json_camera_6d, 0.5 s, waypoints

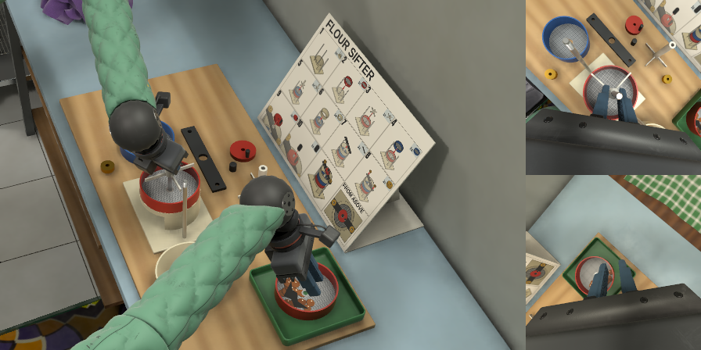R 89 187 1489, 40 69 61, -19 71 -68, 20. L -182 -19 1665, 18 31 93, 85 42 -30, 16. Base. Camera 1369, 7 -68 -73
{"right": {"position": [0.089, 0.187, 1.489], "rotation": [0.898, -0.152, -0.413, -0.192, 0.711, -0.677], "gripper": 0.020}, "left": {"position": [-0.182, -0.019, 1.665], "rotation": [0.490, -0.850, 0.192, 0.854, 0.424, -0.303], "gripper": 0.016}, "base": [0.000, 0.000, 0.000]}

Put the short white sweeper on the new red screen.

{"right": {"position": [0.090, 0.188, 1.488], "rotation": [0.896, -0.144, -0.419, -0.199, 0.714, -0.671], "gripper": 0.020}, "left": {"position": [-0.186, 0.011, 1.697], "rotation": [0.486, -0.852, 0.196, 0.856, 0.419, -0.303], "gripper": 0.000}, "base": [0.000, 0.000, 0.001]}
